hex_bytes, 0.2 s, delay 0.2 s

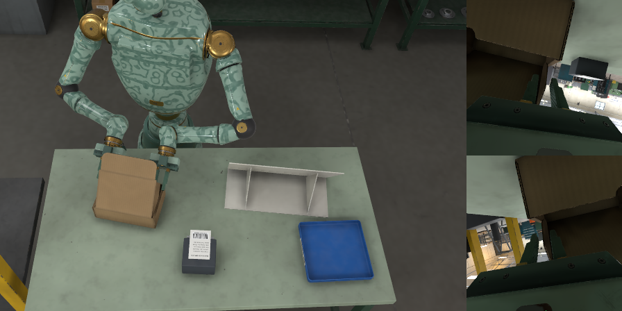R -385 1584 997, -18 40 -90, 98 -1 -20, 24. L -171 1580 959, -16 40 -90, 99 2 -17, 24. Base. Camera 1699, 6 81 58, 100 -7 0

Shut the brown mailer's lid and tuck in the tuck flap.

74377A7186DE7F56E9BBB7678A771A87D8D597CBBB800800800
